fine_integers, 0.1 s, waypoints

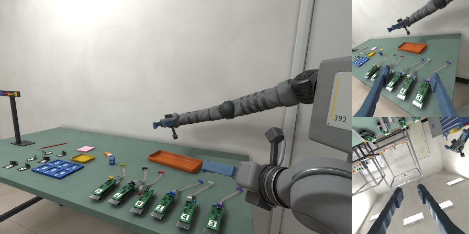R 618 -456 235, 39 91 10, -91 37 21, 36. L 450 -14 202, 17 -92 -36, -91 0 -42, 100. Camera 626 400 430, -10 -98 -18, -100 9 2
61836,-45555,23462,-7189,14028,11065,3608,44963,-1371,20209,13487,-18006,13788,10000

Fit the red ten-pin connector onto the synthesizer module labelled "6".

61801,-44663,19714,-9334,15994,9784,3608,44970,-1364,20202,13485,-18002,13789,10000
